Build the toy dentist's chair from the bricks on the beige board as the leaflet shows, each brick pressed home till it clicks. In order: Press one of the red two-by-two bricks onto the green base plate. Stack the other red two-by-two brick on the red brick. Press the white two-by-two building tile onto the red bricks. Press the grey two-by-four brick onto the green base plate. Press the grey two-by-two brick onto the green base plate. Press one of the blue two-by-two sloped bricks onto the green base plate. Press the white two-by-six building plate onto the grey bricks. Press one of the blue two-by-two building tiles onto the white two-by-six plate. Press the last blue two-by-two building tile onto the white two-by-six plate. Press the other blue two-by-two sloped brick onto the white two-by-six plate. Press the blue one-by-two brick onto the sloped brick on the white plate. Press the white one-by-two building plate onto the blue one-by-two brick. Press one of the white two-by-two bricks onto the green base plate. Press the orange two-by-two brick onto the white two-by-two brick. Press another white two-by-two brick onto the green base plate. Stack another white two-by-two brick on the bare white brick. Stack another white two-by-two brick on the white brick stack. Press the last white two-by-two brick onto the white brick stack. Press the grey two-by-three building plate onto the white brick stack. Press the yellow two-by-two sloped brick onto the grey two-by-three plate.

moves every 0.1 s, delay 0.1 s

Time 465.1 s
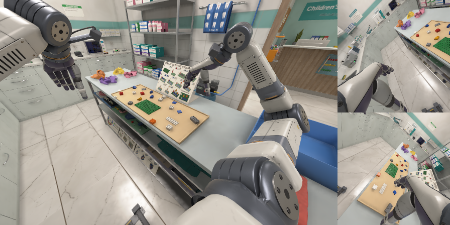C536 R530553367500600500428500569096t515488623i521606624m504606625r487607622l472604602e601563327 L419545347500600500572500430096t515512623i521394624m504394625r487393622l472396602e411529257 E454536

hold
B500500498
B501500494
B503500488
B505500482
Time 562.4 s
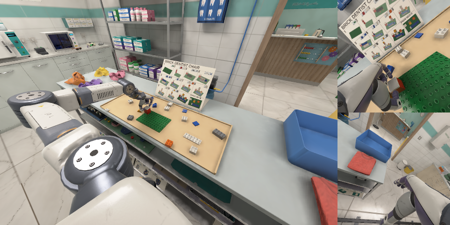C540 R634553179500600500579500562096t515488623i521606624m504606625r487607622l472604602e584562115 L464616404501600498442499418023t516479606i516426607m506456564r490458557l478459552e398555322 E552539

L506478498t500501500m500500506r500501504l501501506
L509480496m500500506
L511486495r500500502
L509493496
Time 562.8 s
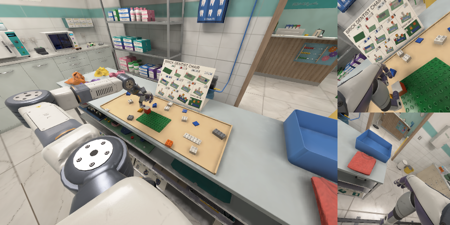C540 R634553180500600500579500562096t515488623i521606624m504606625r487607622l472604602e584562116 L467608403501600498442499418024t516480606i516426607m506456572r490459561l479461558e398554322 E552539

Lm500500501r500500502l500500501
Lr500500502
hold
Lr500500502
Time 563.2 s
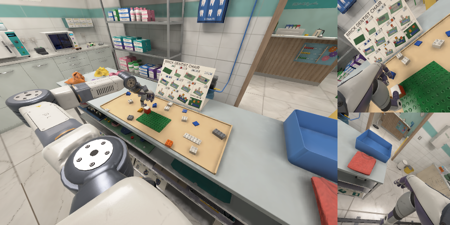C540 R634553179500600500579500562096t515488623i521606624m504606625r487607622l472604602e584562116 L468607402501600498442499418024t516480606i516426607m506456574r490459565l479461559e398554323 E552539

Lt500501501i500498502m500500501
Lt501505509i500492511m499499512
Lt501515516i501481517m499486535
Lt499525515i505474513m499464546
Lt499525507i506482505m501443535
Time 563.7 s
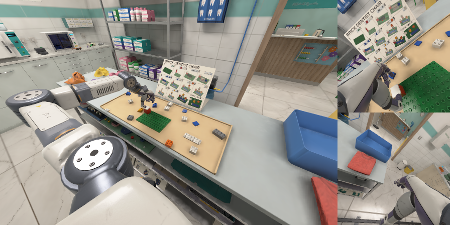C540 R634553179500600500579500562096t515488623i521606624m504606625r487607622l472604602e584562115 L468607402501600498442499418057t517495622i518405624m505443610r490459565l479461559e398554323 E552539

Lt499516501m501458515r500501501
Lt499507499i503496499m501474501
Lm501489499
Lt499501500
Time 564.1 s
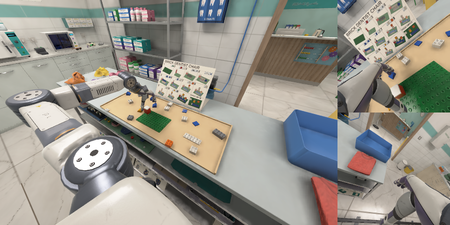C540 R634553179500600500579500562096t515488623i521606624m504606625r487607622l472604602e584562115 L468607402501600498442499418096t515511623i523395624m506396625r491460566l479461559e398554323 E552539

hold
hold
L511495495500502500500t500495502i500508502m500507501
L523491490500503500500t500486501i500517501m500513500
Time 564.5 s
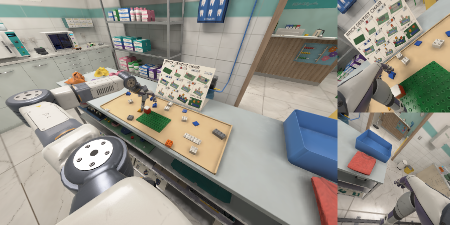C540 R634553179500600500579500562096t515488623i521606624m504606625r487607622l472604602e584562115 L470606402502600498442499419096t515511623i523396624m507396625r490460566l479461559e399554323 E552539

L538490483500504500500t500488501i500515501m500512500e508503512
L546493479500504500500t500489500i500511500m500512500
L551495477500504501500t500489500i500512500m500512500
L551496477500504501500t500488500i500512500m500512500
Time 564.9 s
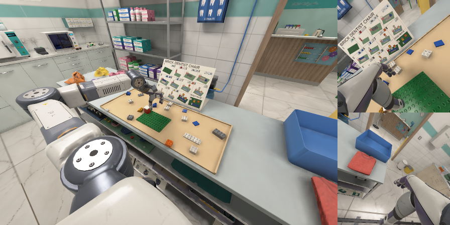C540 R634552179500600500579500562096t515488623i521606624m504606625r487607622l472604602e584562116 L486603394501600498437499422066t515495625i523415625m507413625r490460566l479461559e403554329 E552539

L552497477500504500500t500489500i500505500m500511500
L552498477500504500500t500497500i500504500m500505500
L551498477500504500500t500497500m500504500
L551499477500504500500t500497500
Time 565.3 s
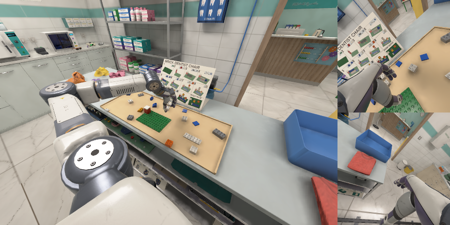C540 R634552179500600500579500562096t515488623i521606624m504606625r487607622l472604602e584562116 L507602385500600498433499426048t515486625i523423625m506423625r490460566l479461559e412555339 E552539

L552500477501504500500t500499500
L552501477501504500500t500492499i500504499m500505499r500499498l500500499
L552501477500504500500t500498500i501500500m499500500r499500500l500501500
L551501477500504500500i500499500m500499500e543501524
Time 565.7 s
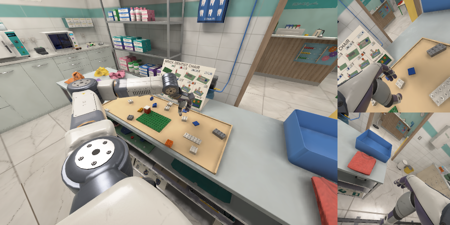C540 R634552179500600500579500562096t515488623i521606624m504606625r487607622l472604602e584562116 L527602376500600499429499429039t515480624i524426625m506426625r490460565l479461559e427556350 E552539

Re499498499 L551501477500504500500t500502500r500500501l500500501e545499522
L551502477501504500500i500499500
L551503477501504500500
L551504477500504500500
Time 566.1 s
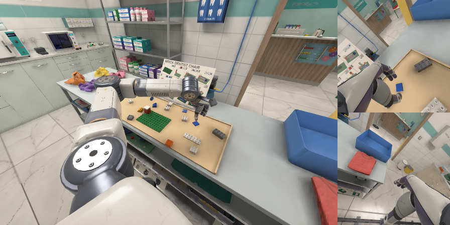C540 R634552179500600500579500562096t515488623i521606624m504606625r487607622l472604602e584562115 L548603367500600500425499433043t515482624i524424625m506424625r490460566l478461560e446557358 E552539

L551507477500504499500
L549508478501504499500
L540511481e541502504
L529512487500501500500e532503501
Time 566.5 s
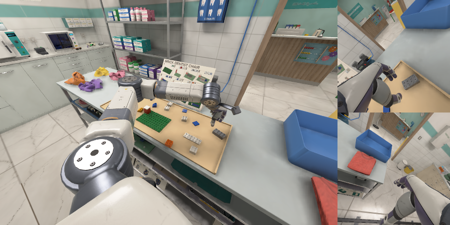C540 R634553179500600500579500562096t515488623i521606624m504606625r487607622l472604602e584562115 L567606358500600500422500437043t515482624i524424625m506424625r490460566l478461560e466558361 E552539

Re501501501 L514508494e517503500
Le505501500
hold
L500498500
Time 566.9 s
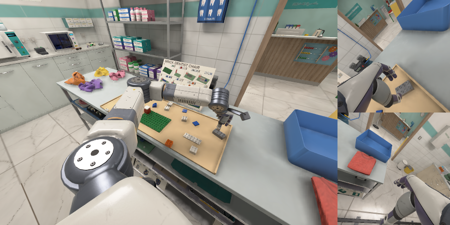C540 R634552179500600500579500562096t515488623i521606624m504606625r487607622l472604602e584562116 L571608356500600500422500437043t515482624i524424625m506424625r490460566l478461560e470559361 E552539

hold
L500508499
L500521500500501500500
L500530500500502500500
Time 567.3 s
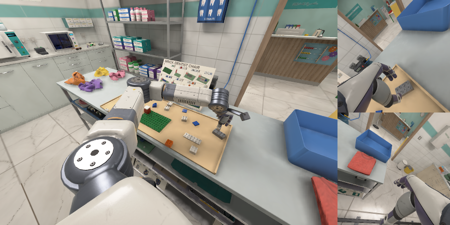C540 R634553180500600500579500562096t515488623i521606624m504606625r487607622l472604602e584562116 L571611356500600500422500437043t515482624i524424625m506424625r490460566l478461560e470560361 E552539

L500528500
L500521500
L500513500
L500508500
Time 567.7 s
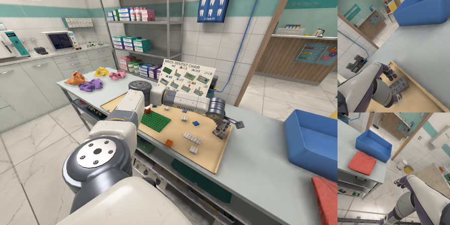C540 R634552179500600500579500562096t515488623i521606624m504606625r487607622l472604602e584562116 L571620356500600500421500438043t515482624i524424625m506424625r490460566l478461560e470564360 E552539

hold
hold
hold
Lt500488500i500512500m500511500
hold
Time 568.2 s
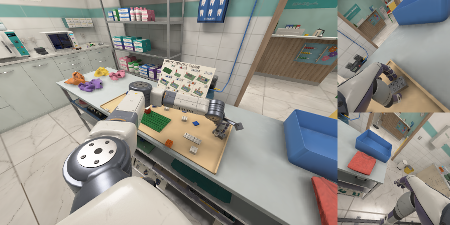C540 R634552179500600500579500562096t515488623i521606624m504606625r487607622l472604602e584562116 L571621356500600500421500438042t515482624i524424625m506425625r490460566l478461560e470564360 E552539

Lt500489500i500511500m500511500
Lt501491498i499503499m500503499r500500499l501500499
Lt502476492i498509496m499509495r500500497l501500497
Lt504464485i497516494m499515492
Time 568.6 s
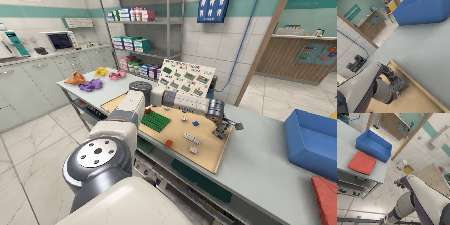C540 R634553179500600500579500562096t515488623i521606624m504606625r487607622l472604602e584562116 L571621356500600500421500438028t515475625i524432626m507432626r490460566l479461559e470564360 E552539

L500497500i498517494r500500497l501500497
L500491500t504465485i498520494m499519493r500500497
L497480501r500500497l500500498
L490468502r500500497l500500498
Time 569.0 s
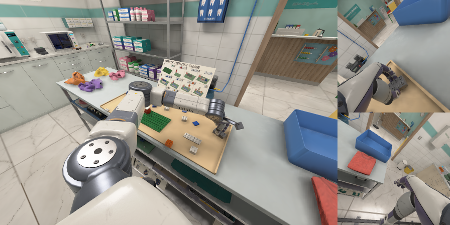C540 R634552179500600500579500562096t515488623i521606624m504606625r487607622l472604602e584562116 L571619356500600500421500439025t515472624i524432625m506432625r490460562l479461556e469563360 E552539

L488468503
L492481502t503466486m500518493r500500497l500499498
Lt503467486i498519494l500499498
Lt503468487i498518494m499517493r500499498l500499498
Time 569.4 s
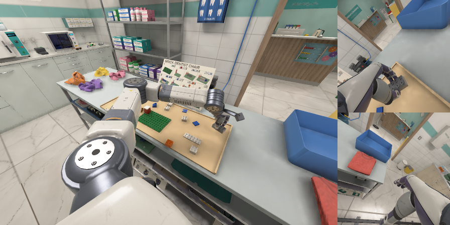C540 R634552180500600500579500562096t515488623i521606624m504606625r487607622l472604602e584562116 L567609357500600500421500438025t515473624i524432625m507432625r491460559l479460553e466560361 E552539

hold
L498500500t503469488i497517495m499516493r499499499l500499499
L487498503500498500500t504470488m499516493r499499499e490495499
L474496507500496500500l500499499
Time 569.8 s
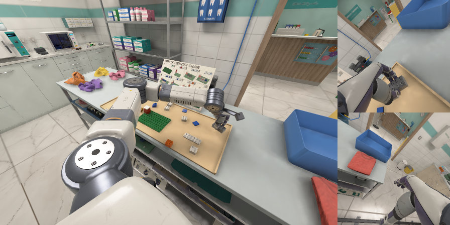C540 R634553179500600500579500562096t515488623i521606624m504606625r487607622l472604602e584562115 L566609357500600500421500438026t515473624i524432625m507432625r490459557l478459551e464560361 E552539

L459495511500495500500r500499499
L449497513500495500500
L445497514500495500500
L445499513499495500500
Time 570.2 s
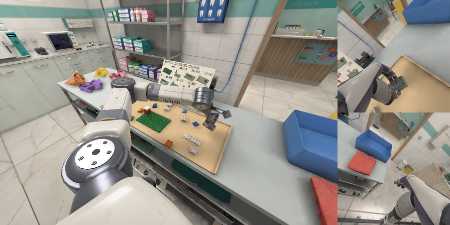C540 R634554179500600500579500562096t515488623i521606624m504606625r487607622l472604602e584563115 L550609361500600500426500433026t515473624i523432625m506433625r490458556l478458551e446559357 E552539

L445500513499495500500
L444500514499494500500
L444500514500495500500
L444501514500495500500e451496468
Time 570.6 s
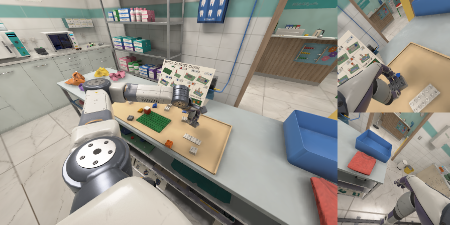C540 R634554179500600500579500562096t515488623i521606624m504606625r487607622l472604602e584563115 L528609367501600499431500428026t515473624i523432625m506433625r490458556l478458551e424557348 E552539

L445502514500495501500e454497466
L445502514500495501500e458497464
L445502514500495500500e461496461
L444504514499495500500
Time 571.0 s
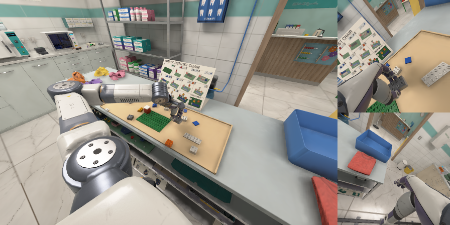C540 R634552179500600500579500562096t515488623i521606624m504606625r487607622l472604602e584562115 L506608372500600500436500423026t515473624i523432625m506433625r490458556l478458551e406554333 E552539

L444505514499494500500t502469488m500515494r500499500
L445506514500495500500
L445509515500495500500e476495462
L448511514500495500500e482498467
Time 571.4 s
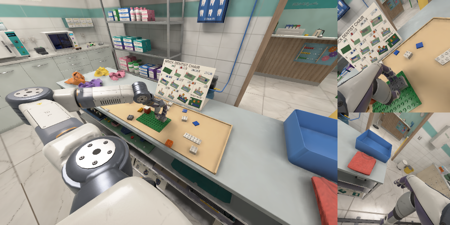C540 R634552179500600500579500562096t515488623i521606624m504606625r487607622l472604602e584562116 L483610378501600499441500419025t514473624i523433625m507432625r490457556l478458551e395552317 E552539

L458514511
L471516507
L486511503
hold
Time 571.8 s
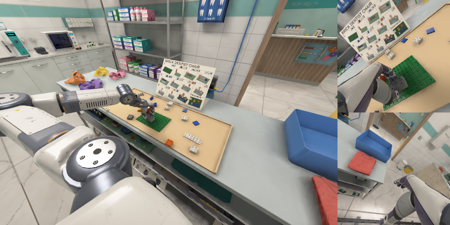C540 R634552179500600500579500562096t515488623i521606624m504606625r487607622l472604602e585562116 L468616382501600499445500417025t514473624i523433625m507432625r490457556l478458551e392550310 E552539

hold
Lt504470489i498516495
hold
L501502501
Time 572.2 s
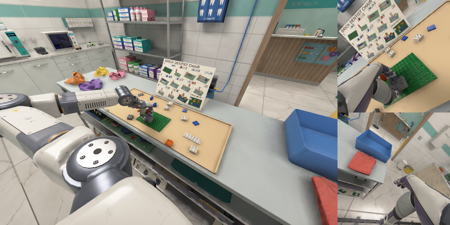C540 R634552179500600500579500562096t515488623i521606624m504606625r487607622l472604602e584562116 L468616382501600499445500417026t514473624i523433625m507432625r490457556l478458551e392550310 E552539

L502506500500499500500
L502508500
L500506499500499499500
L498503500
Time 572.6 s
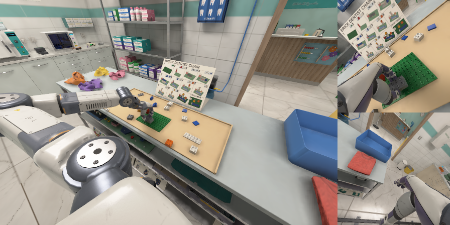C540 R634552179500600500579500562096t515488623i521606624m504606625r487607622l472604602e584562116 L468618382501600499445500416026t515473624i523433625m507433625r490457556l478458551e392550311 E552539

L498501501500501500500
hold
L499502502500499500500
L500502502
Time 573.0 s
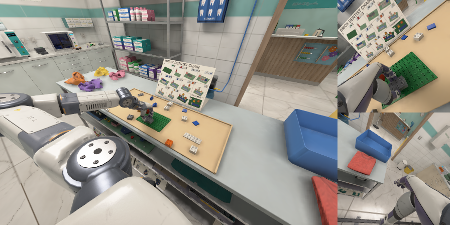C540 R634552180500600500579500562096t515488623i521606624m504606625r487607622l472604602e584562116 L468618382501600499445500417026t515473624i523433625m507433625r490457556l478458551e392550311 E552539

L501501501500500500500
hold
L501502500
hold
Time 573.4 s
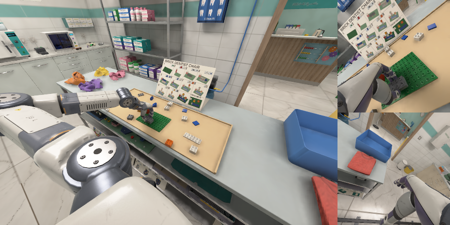C540 R634552179500600500579500562096t515488623i521606624m504606625r487607622l472604602e585562116 L468618383501600499445500416026t514473624i523433625m507433625r490457556l478458551e392550311 E552539

hold
L499504500
L499508500
L498513499
L498517499
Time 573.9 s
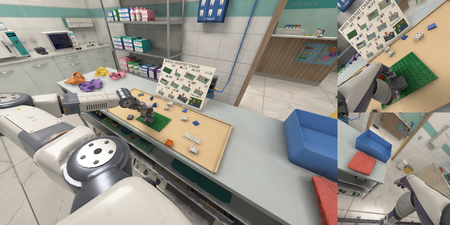C539 R634552180500600500579500562096t515488623i521606624m504606625r487607622l472604602e584562116 L468619383502600500445501417025t514473624i523433625m507433625r490457556l478458551e392550312 E552539

L498518499t504468488
Lt505467487i498517495m499516494
Lt505465485i498518494m499517493
Lt505464485
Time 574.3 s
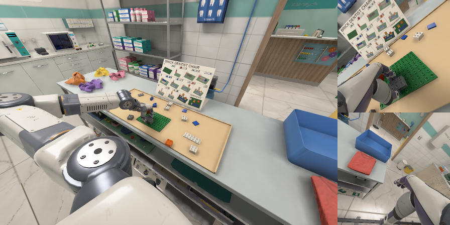C539 R634552180500600500579500562096t515488623i521606624m504606625r487607622l472604602e584562117 L468620383502600501445502417025t514473624i523433625m506433624r490457556l478458551e392550313 E552539

hold
L498514499t504472490i499514496m499513495
L498509499t501490498i500505499m500505499
L498504499t500501500i500499500m500499500
L498502499t500504500i499497500m500498500
L499501500t500505500i499496500m500496500
L499500499t501509500i500493500m500493500r500501502l500502504
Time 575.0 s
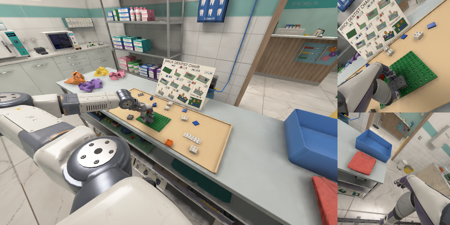C540 R634552179500600500579500562096t515488623i521606624m504606625r487607622l472604602e584562116 L468620382502600500445500416031t514475624i523430625m506429625r490457556l478458551e392550311 E552539

L499499500t501506500i500493500m500493500r500502506l500501503
L500495500m500498500r500501505l501502506
L499489501500499500500i501500500l501501504e498503496
L491480502500494500500i500502500r500500502l500500503
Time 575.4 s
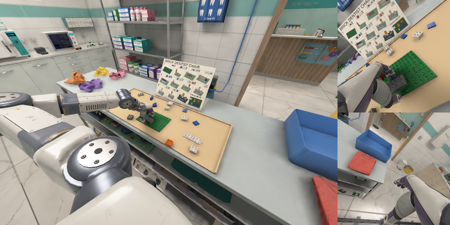C540 R634552179500600500579500562096t515488623i521606624m504606625r487607622l472604602e585562116 L468619382501600499445500416044t515482624i523423625m507423625r490459561l479460556e392550310 E552539

L480473505500488501500i500501501m500500501r500501504l500500502
L467475508500484501500t500500501i500500501
L458481511500483501500i500499500
L453489513500483501500i500500499r500500501l500500501e492499479
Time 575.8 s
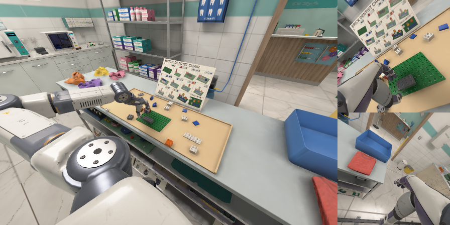C540 R634552179500600500579500562096t515488623i521606624m504606625r487607622l472604602e585562116 L458609385501600500460500408044t515482624i524424626m507424625r490460565l478461559e389549304 E552539

L452493514500484501500
L459499511500490501500
L469502508
L483503505501499500500
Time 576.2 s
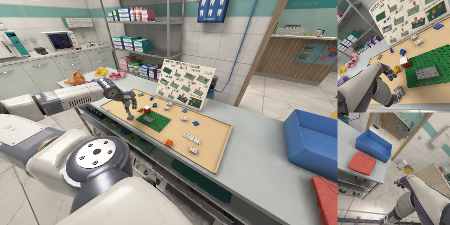C540 R634552180500600500579500562096t515488623i521606624m504606625r487607622l472604602e584562116 L441608389500600500477500403043t515482625i524424625m507424626r490460566l478461559e388549298 E552539

hold
hold
hold
L501513500
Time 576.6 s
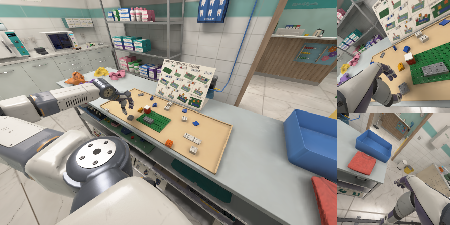C540 R634552179500600500579500562096t515488623i521606624m504606625r487607622l472604602e584562116 L438608390500600500477500403043t515482625i524424625m507424626r490460566l478461559e387549298 E552539

L502526500
L502531500e501507506
L501526500e501507505
L500517500e500505502
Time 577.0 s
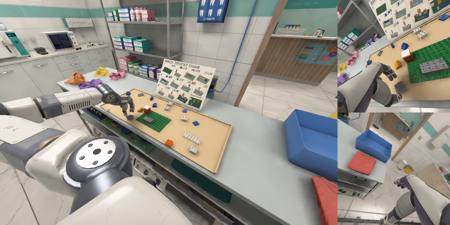C540 R634553179500600500579500562096t515488623i521606624m504606625r487607622l472604602e584562115 L439618390500600500477500403043t515482625i524424625m507424626r490460566l478461559e388551299 E552539

L499510499
L500504500
L500502500
hold
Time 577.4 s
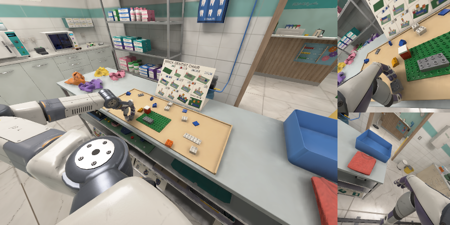C540 R634553179500600500579500562096t515488623i521606624m504606625r487607622l472604602e584562116 L439621390500600500477500403043t515482625i524424625m507424626r490460566l478461559e388552300 E552539

Lt500493500i500505501m500506500
Lt500487500i500511501m500512500
Lt500488500i500512500m500513500
Lt501495499i500503499m500503499
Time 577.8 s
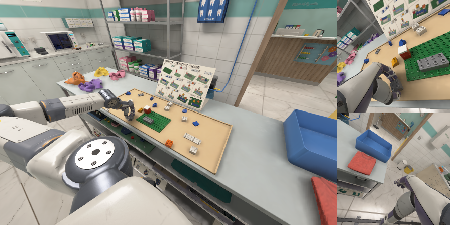C540 R634553179500600500579500562096t515488623i521606624m504606625r487607622l472604602e584562116 L439621390500600500477501403028t515475625i524432626m507432626r490460566l478461559e388552300 E552539

Lt502482494i499507497m499507496r500500498l501500499
Lt504468488i498512496m499513494r500500497l501500497
L500499500t504465485i498517495m499516493
L500494500t504465485i498518494m499517492r500500497l501500497
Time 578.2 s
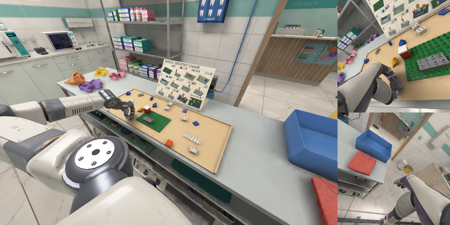C540 R634553179500600500579500562096t515488623i521606624m504606625r487607622l472604602e584562115 L439621390500600500477500403026t515472624i524431625m506432625r490460563l479461557e388552300 E552539

L501487499t504464485i498520494m499519492r500500497
L506474498r500500497l500500498
L511466496r500500497l500500498
L510474497
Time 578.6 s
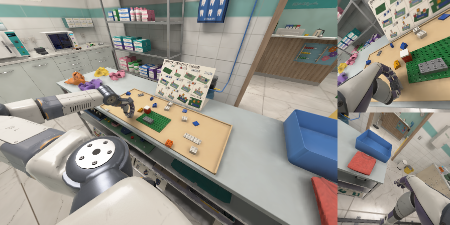C540 R634553179500600500579500562096t515488623i521606624m504606625r487607622l472604602e584562115 L441612389500600501477501403025t515472624i524432625m506432625r490460560l479461554e388550299 E552539

L505489498499500500500t503465485i497518494m500518493r500499497l500499498
L501499500
Lt503466486m499517493l500499498
Lr499499499l500499499
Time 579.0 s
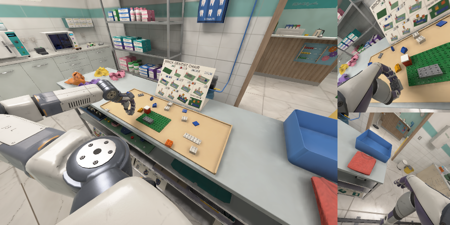C540 R634553179500600500579500562096t515488623i521606624m504606625r487607622l472604602e584562115 L442610389500600500477500403025t515472624i523432625m507432625r491459557l479459552e388549299 E552539

L507498497500503500500e499504499
L519495493500508500500
L533491488500513500500r500498499
L544490484500514500500
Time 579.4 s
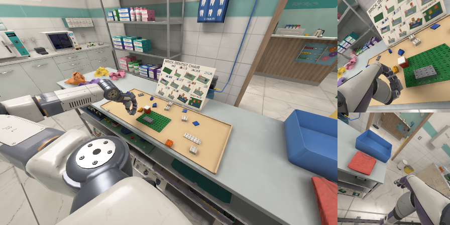C540 R634552179500600500579500562096t515488623i521606624m504606625r487607622l472604602e584562116 L449607386500600500468500405025t515472624i523432625m506432625r490458556l478459551e388549300 E552539

L550491480500514499500
L554494479500514499500e506503519
L552503480500514499500e508506523
L548515482500514499500e511506526
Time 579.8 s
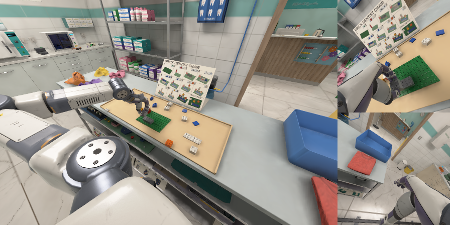C540 R634552179500600500579500562096t515488623i521606624m504606625r487607622l472604602e584562116 L469605378501600500450500413025t514472624i523432625m506432625r490457556l478459551e390550308 E552539

L536525487500511499500
L519530493499506499500
L506524497
L500513499500501500500
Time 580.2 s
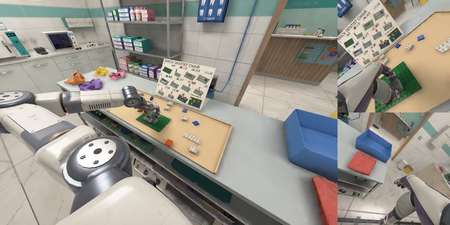C540 R634552179500600500579500562096t515488623i521606624m504606625r487607622l472604602e584562116 L479615375502600499442500419025t514472624i523432625m506432625r490457556l478459551e393550314 E552539

hold
hold
hold
hold
L499504501
